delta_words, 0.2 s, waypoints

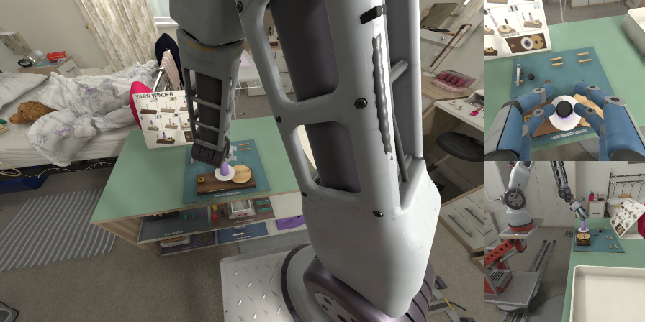R -77 476 452, 0 75 66, 100 0 0, 30, tips 18 -23 147, 18 23 147, -18 22 146, -18 -23 146. Base. Head -10 49. Camera 1456, 0 75 66, 100 0 0

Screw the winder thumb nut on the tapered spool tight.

R right 0 cw 2 close 2t500502499i500498499m500499500r500501500 B500500500 E500500
